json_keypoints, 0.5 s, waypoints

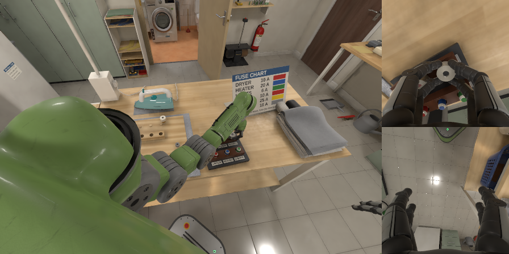R 468 -413 205, 0 1 -100, 58 81 1, 126, tips 18 -74 147, 18 74 147, -18 74 147, -18 -74 147. L 615 147 61, 0 0 -100, 33 -94 0, 10, tips 21 12 144, 18 -14 145, -18 -10 144, -18 13 145. Base. Head 37 53. Camera 93 44 766, 48 37 -80, 60 -80 0
{"right": {"points": [467.6, -414.2, 325.0, 425.3, -472.7, 204.4, 510.6, -354.1, 205.5], "thumb": [18.4, -73.9, 146.7], "index": [18.4, 73.7, 146.7], "middle": [-18.4, 73.7, 146.7], "ring": [-18.4, -73.7, 146.7]}, "left": {"points": [615.6, 147.1, 180.7, 619.9, 133.4, 60.7, 610.2, 161.4, 60.8], "thumb": [21.2, 11.6, 144.4], "index": [18.4, -14.0, 144.8], "middle": [-18.4, -10.3, 144.3], "ring": [-18.4, 13.0, 145.0]}, "base": [0.0, 0.0, 0.000], "head": [0.648, 0.920]}

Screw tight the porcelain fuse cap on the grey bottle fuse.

{"right": {"points": [468.0, -414.1, 324.8, 425.7, -472.5, 204.3, 511.0, -353.9, 205.4], "ring": [-18.4, -73.6, 146.7]}, "left": {"points": [617.2, 148.0, 182.5, 617.9, 137.6, 62.6, 615.7, 157.8, 62.5], "thumb": [18.4, 4.1, 141.2], "index": [18.4, 0.1, 139.0], "middle": [-18.4, -0.8, 139.7], "ring": [-18.4, -0.6, 139.3]}, "head": [0.647, 0.920]}
